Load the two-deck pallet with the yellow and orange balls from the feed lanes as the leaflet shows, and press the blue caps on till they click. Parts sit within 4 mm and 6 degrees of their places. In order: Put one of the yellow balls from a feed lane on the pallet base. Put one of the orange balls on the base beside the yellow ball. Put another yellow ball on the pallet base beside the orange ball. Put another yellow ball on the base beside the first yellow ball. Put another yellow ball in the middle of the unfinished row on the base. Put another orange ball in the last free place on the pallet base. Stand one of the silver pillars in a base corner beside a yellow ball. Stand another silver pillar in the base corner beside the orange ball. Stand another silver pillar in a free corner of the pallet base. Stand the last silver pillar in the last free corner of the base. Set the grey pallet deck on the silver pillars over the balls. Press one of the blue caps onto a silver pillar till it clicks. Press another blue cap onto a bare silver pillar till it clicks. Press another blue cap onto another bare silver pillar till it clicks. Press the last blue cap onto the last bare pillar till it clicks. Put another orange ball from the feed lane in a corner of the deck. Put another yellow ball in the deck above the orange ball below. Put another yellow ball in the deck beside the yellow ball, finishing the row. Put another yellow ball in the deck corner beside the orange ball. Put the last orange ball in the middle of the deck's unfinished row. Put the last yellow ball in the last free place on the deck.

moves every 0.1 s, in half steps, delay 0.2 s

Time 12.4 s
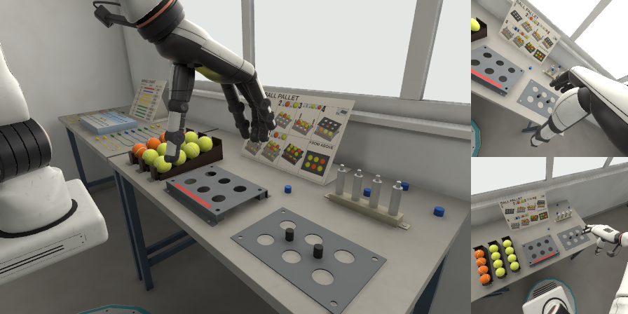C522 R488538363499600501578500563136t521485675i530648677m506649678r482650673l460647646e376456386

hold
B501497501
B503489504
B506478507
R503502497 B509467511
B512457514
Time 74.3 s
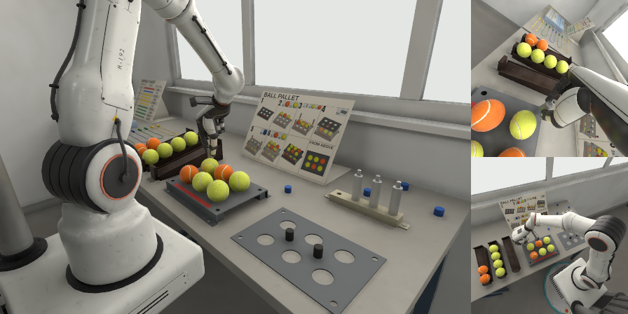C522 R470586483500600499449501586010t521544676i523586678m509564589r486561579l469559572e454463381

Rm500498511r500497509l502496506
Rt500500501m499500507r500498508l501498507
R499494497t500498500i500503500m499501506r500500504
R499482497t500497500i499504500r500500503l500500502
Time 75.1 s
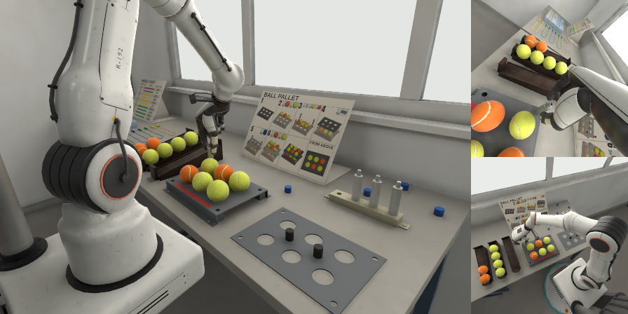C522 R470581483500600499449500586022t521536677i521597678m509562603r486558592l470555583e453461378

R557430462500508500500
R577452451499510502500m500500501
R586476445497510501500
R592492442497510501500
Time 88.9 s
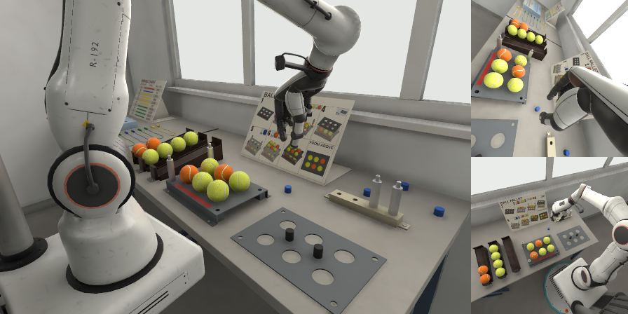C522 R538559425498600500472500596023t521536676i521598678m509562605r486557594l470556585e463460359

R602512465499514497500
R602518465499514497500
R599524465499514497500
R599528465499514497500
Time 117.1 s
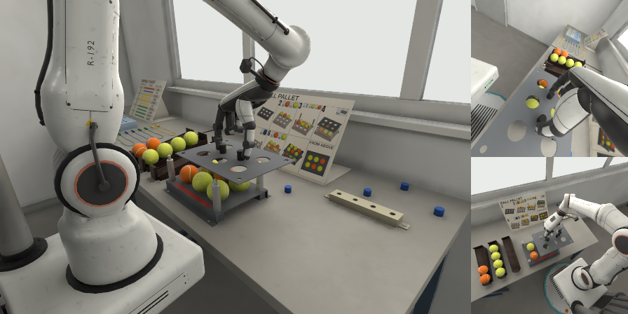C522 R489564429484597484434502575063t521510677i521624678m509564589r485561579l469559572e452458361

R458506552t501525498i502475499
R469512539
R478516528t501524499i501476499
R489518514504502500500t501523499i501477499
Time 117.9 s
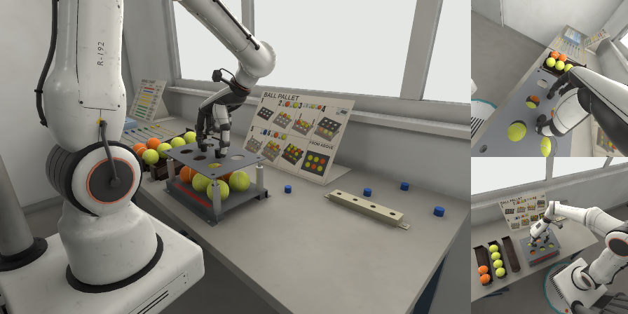C522 R476570446484598485434501575063t521510677i521624678m509564589r485561579l469559572e452458365

Rt501524498i501475498
Rt501527498i501472498
Rt501528498i502472498
R500496496t501527498i502474498
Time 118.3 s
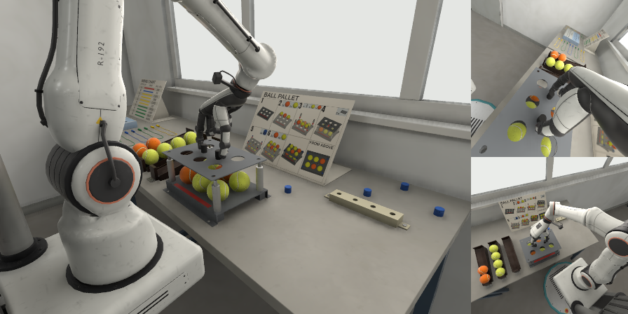C522 R476570446484598486434500575063t521509677i521624678m509564589r485561579l469559572e452458365

Rt501526498i502475498
Rt501525499i502476499
R501496498t501524499i502477499
Rt501523499i502478499
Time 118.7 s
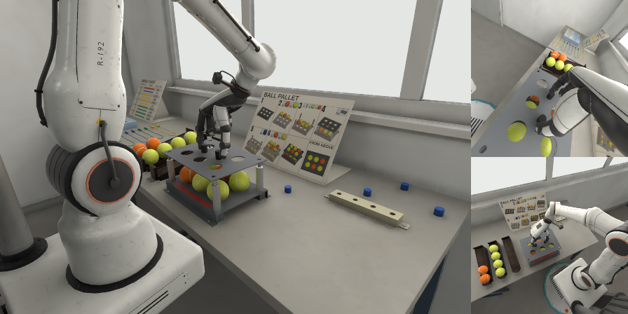C522 R476570445484598486434500575063t521509677i521623678m509564589r485561579l469559572e452458365

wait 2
R501500498500498500500
R501502498500496500500
R500504500
R498506499
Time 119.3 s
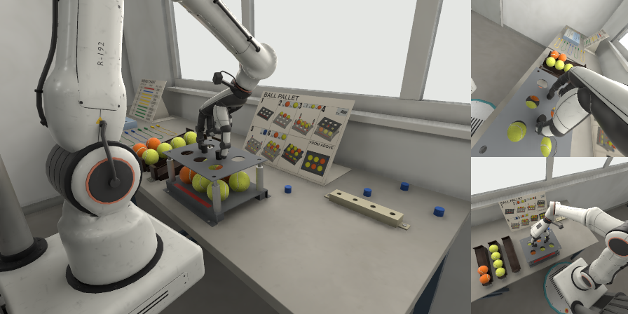C522 R476571445484598485434500575063t521509677i521623678m509564589r485561579l469559572e453459366

R499508497
R499506497
R501506498
R501506498
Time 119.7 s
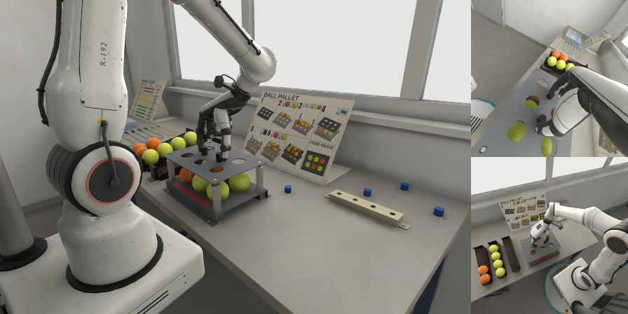C522 R476573445484598485433500574063t521509677i521623678m509564589r485561579l469559572e454459367

R499506497
R499506497
R500506500
R500504500
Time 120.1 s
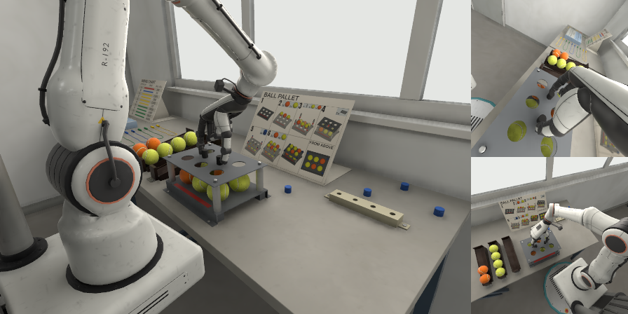C522 R476575445484598485433500574063t521509677i521623678m509564589r485561579l469559572e454459367

hold
hold
hold
R501496498
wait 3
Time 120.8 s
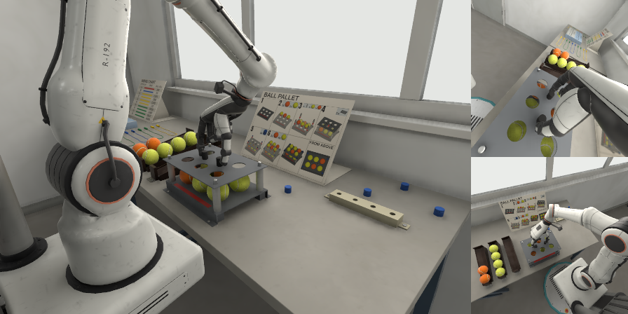C522 R476576445484598485433501574063t522509677i522624678m509564589r485561579l469559572e455459368

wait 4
R499498497t501516500i501485500
Rt500505500i500496500r501500500l499500500
Rt500499500i500501500
Rt500499500i500501500
Rt500498500i500501500
Rt500498500i500502500r499500500l501500500
Rt500494500i500506500m500499503r499499502l501500502
Ri500506500m500499508r499499505l502497507
Ri500503500m500499508r500499504l501498505
Rm500500509r500498508l501498507
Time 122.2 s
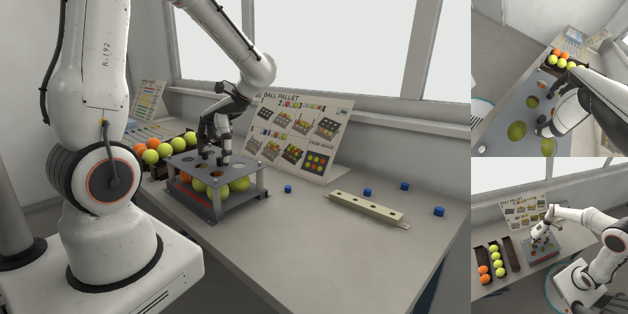C522 R476576445484598485433500574074t521502677i521631678m509563593r486560582l469558575e455459368

Rm500499508r500499505l501499506
R500490500m499499506r500501505l501499506
R501480498m499500504r500500503l501500503
R504468498
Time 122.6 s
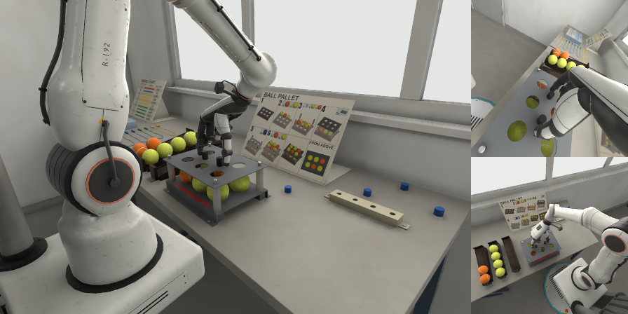C522 R476575445484598485433500574075t521501677i521632678m509562604r486559590l469556583e454459368

R514460497501500498500t500503500i500497500m500500501r500498503
R538464495504500498500t500508500i500491500
R561478493505500496500t500511500i500488500
R572496493503500495500t500511500i500489500
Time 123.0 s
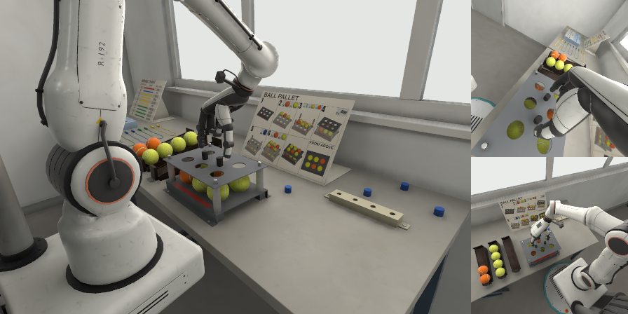C522 R480568445486598487433500574069t521504677i521628678m508562606r486557593l470556584e453458365

R579510495503500495500t500510500i500488500
R580520493503498495500t500510500i500488500
R577524494504498493500t500510500i500488500
R574528494504500493500t500509500i500488500
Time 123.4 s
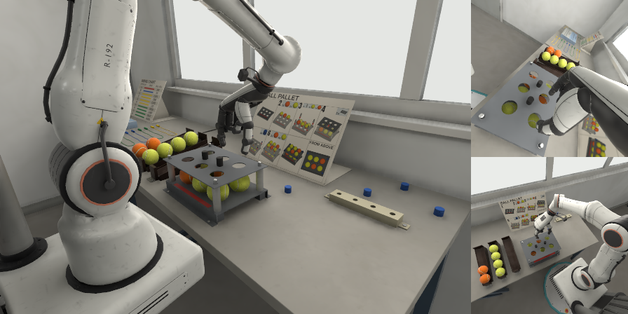C522 R497569445489599490433499574047t521518677i521611678m508562606r486557594l470556584e461461369

R575530493504500493500t500509500i500490500
R574532492504500493500t500510500i500494500
R571534492504500493500t500503499i500495499
R567538495504500493500t501513497i502483496m500500497r500500497l500500498
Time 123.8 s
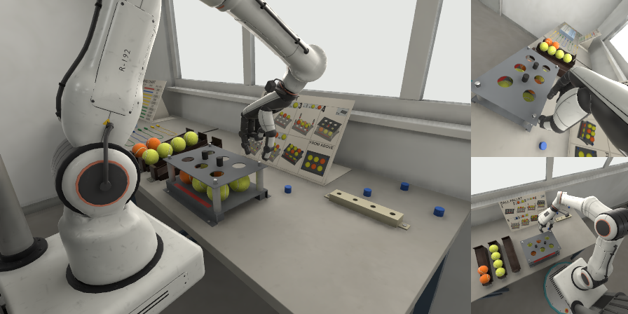C522 R514576444492600494433499574029t521530677i522599678m509562605r486557594l470556584e471465373

R563540494505500492500t500503500i499499500m500501500r500500501l500499500
R555542494t500507499i500495499m500500499r500500499l500500499
R545540495504500493500t501515497i501488497m500500496r500501496l501501497
R535538496t500498501i499505501m500500501r500500501l501500501
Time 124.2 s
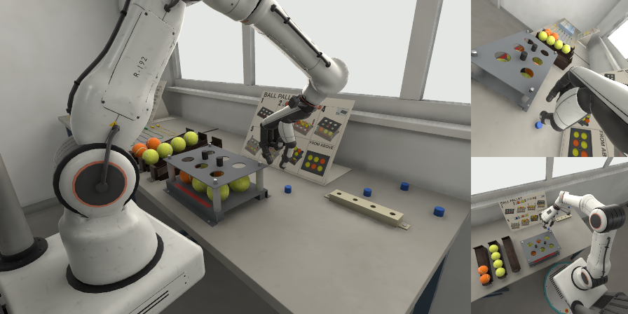C522 R529585443496600497433499574018t522538676i522592677m509562604r486557593l469555584e481471376

R525536497503500495500
R515532498r500500503
R508526498502500497500m500500501
R504520498
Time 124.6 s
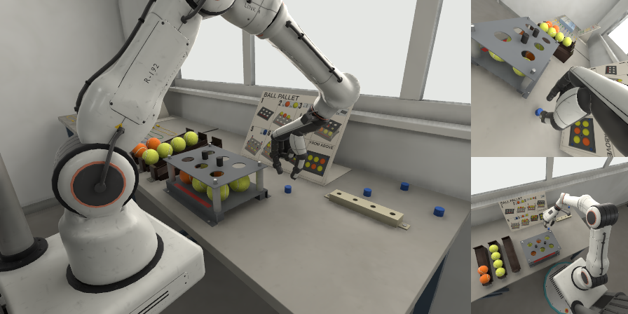C522 R535592443498600499432499574020t522538676i522595678m509562605r486557594l470555584e486475378

R499514497
R498506499
hold
hold
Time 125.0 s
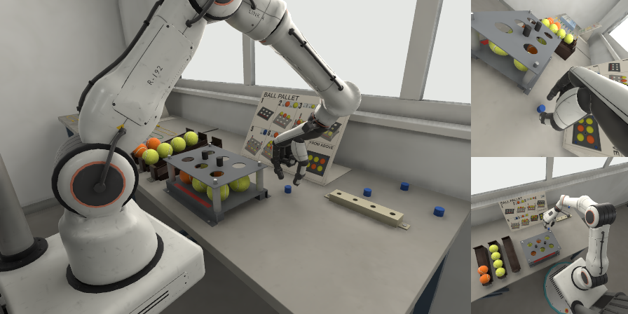C522 R536597443499600499433499574022t521536677i522597678m509562605r486557594l470555585e488476378

hold
R498506499
R498516499
R498522499
R498524499
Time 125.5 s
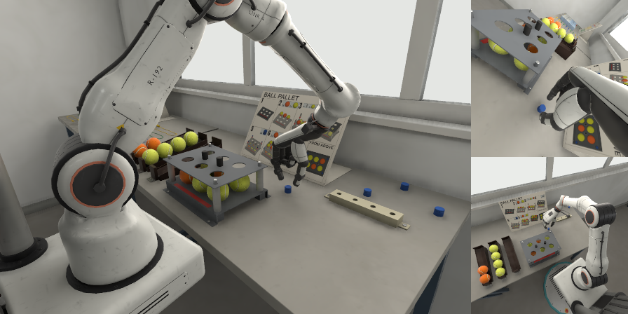C522 R536598443499600499432500574022t521536677i522597678m509562605r486557594l470555585e489477379

R498520499
R498514499
hold
R498500499
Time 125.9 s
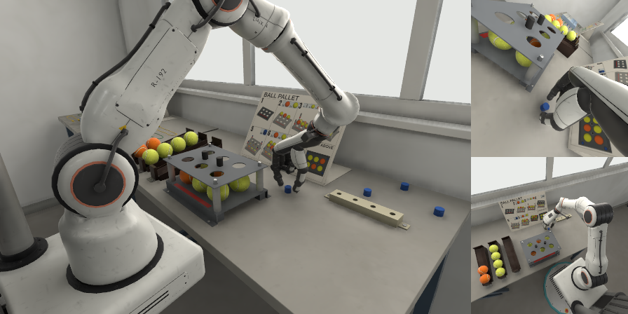C522 R536603443499600499433500574022t521536677i522597678m509562605r486557594l470555585e490479380

Rt500504500i500497500
Rt500510500i500492500
Rt500513500i501488500
Rt500503499i500496499r500500499
